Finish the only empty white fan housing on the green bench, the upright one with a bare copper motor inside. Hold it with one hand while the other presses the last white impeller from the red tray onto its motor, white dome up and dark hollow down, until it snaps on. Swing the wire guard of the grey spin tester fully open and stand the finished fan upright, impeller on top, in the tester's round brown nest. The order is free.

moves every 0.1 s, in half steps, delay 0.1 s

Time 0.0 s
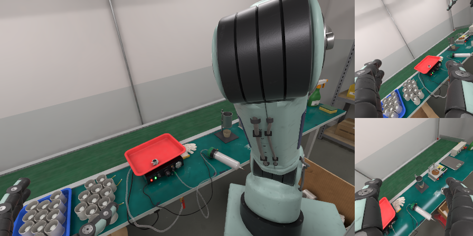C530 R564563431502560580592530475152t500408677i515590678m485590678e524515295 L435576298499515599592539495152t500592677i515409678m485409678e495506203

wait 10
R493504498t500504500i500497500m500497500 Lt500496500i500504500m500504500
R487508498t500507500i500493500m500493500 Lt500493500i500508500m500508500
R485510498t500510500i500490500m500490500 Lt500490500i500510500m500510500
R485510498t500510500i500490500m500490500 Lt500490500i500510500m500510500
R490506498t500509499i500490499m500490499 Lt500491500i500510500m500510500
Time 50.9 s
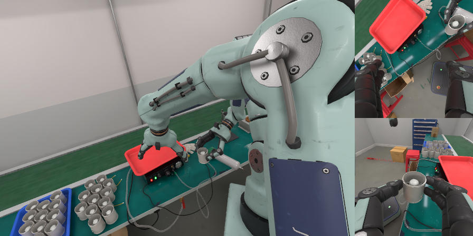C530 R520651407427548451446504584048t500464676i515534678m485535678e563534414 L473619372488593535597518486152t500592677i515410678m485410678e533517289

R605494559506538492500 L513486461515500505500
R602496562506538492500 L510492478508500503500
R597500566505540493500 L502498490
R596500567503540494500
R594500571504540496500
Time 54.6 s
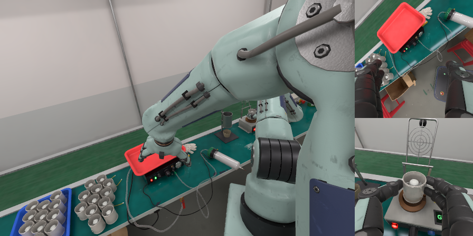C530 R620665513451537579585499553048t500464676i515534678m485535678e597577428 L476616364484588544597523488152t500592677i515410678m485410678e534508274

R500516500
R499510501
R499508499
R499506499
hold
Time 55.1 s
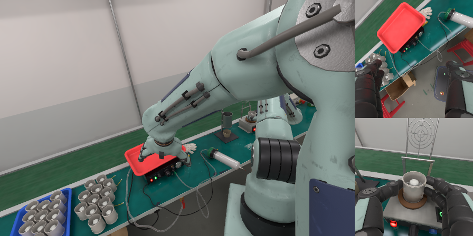C530 R620669513451537579585499553048t500464676i515534678m485535678e598580428 L475616364484588544597523488152t500592677i515410678m485410678e534508274

R500502500
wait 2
Rt500511498i500492498m500492498
Rt500501500i500499500m500499500
Rt500499500i500501500m500501500
hold
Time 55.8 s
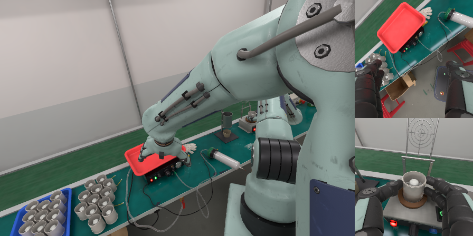C530 R620669513451537579585499553052t500462677i515536678m485536678e598580428 L475616364484588544597523488152t500592677i515410678m485410678e534508274

Rt500500499i500501500m500501500
Rt500499500i500501500m500501500
Rt500496500i500505500m500505500
Rt500491500i500508500m500510500
Rt500490500i500510500m500513500
Rt500494500m500508500
Rm500503500
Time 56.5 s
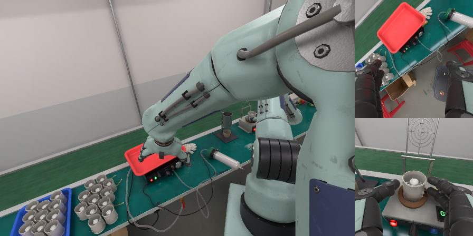C530 R620669513451537579585499553071t500452676i515545678m485547678e598581428 L475616364484588544597523488152t500592677i515410678m485410678e534508274

Rm500499500
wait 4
R503498494
R509494483
R517488471
R523484463
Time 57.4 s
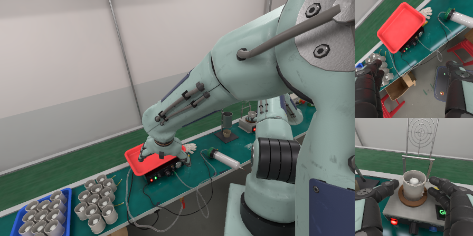C530 R621669511451537579585499553074t500452676i515547678m485548678e599580428 L475616365484588544597523488152t500592677i515410678m485410678e534508274

R529478455503500500500
R532472449504500502500
R534462445506500503500
R535450444508498506500
R534446445511498509500
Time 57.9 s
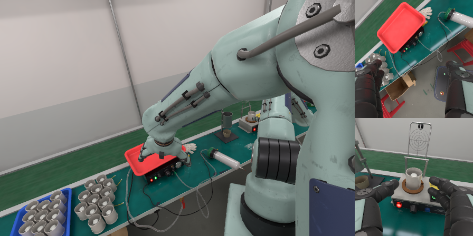C530 R628662499452535580585499552074t500452676i515547678m485548678e604573424 L476616364484588544597523488152t500592677i515410678m485410678e534508274

R532446449511498509500
R526456460511498506500
R517468474508498506500
R508484485
hold
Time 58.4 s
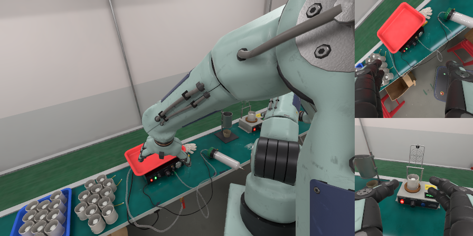C530 R636650487449525583585499553074t500452676i515547678m485548678e612567417 L475616364484588544597523488152t500592677i515410678m485410678e534508274

hold
hold
hold
hold
R500498500
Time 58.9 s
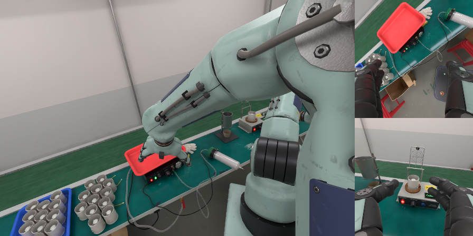C530 R636649487449524582585499553074t500452676i515547678m485548678e613567417 L475616364484588544597523488152t500592677i515410678m485410678e534508274

hold
hold
hold
hold
hold
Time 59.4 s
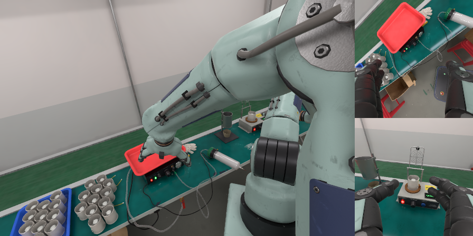C530 R636649487449524582585499553074t500452676i515547678m485548678e613567417 L475616364484588544597523488152t500592677i515410678m485410678e534508274

done
